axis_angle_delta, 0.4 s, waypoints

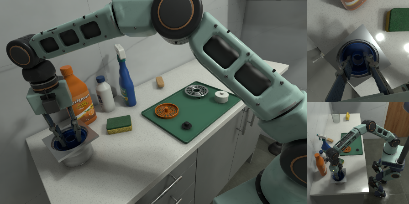R 434 463 84, 0 0 -100, 1 -100 0, 34. Base. Camera -78 347 474, 79 -28 -55, -38 -92 -9

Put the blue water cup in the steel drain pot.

position: -0.1 0.0 -0.9; gripper: 2.9
base: 0.0 0.0 0.0
